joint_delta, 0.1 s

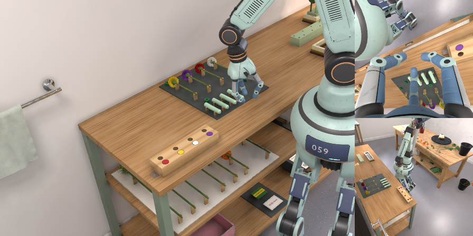R joints 73 9 131 9 49 -4, 72 -287 178, -7 18 -98, 23 -96 -19, 36, tips 0 -26 147, 22 13 146, -22 13 146. Torso joints 273. Base. Camera 1223 197 1001, -67 -46 -59, -51 86 -10

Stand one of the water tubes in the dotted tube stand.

R549530490501481584501t500500500i500500500m500500500 B500500500
